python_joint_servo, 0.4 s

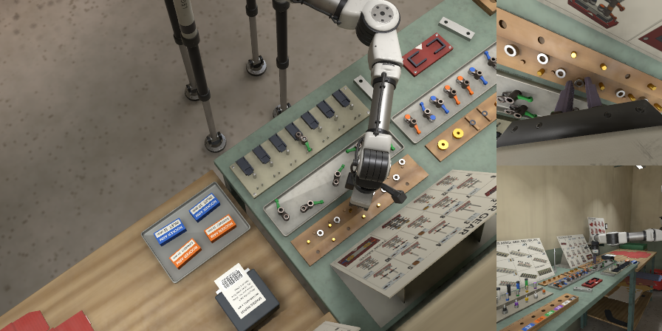R joints -45 84 92 80 -85 -87 -83, 831 51 875, -1 0 -100, 74 -67 0, 22. Torso joints 678. Base. Camera 1161 -326 2236, -36 10 -93, 40 92 -5
arm.servo_j([-0.788, 1.467, 1.606, 1.392, -1.481, -1.523, -1.447])
arm.gripper.move(0.022)
torso.move(0.678)
base.move(0.000, 0.000, 0.000)

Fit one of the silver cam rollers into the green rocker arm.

arm.servo_j([-0.796, 1.482, 1.593, 1.412, -1.494, -1.539, -1.456])
arm.gripper.move(0.013)
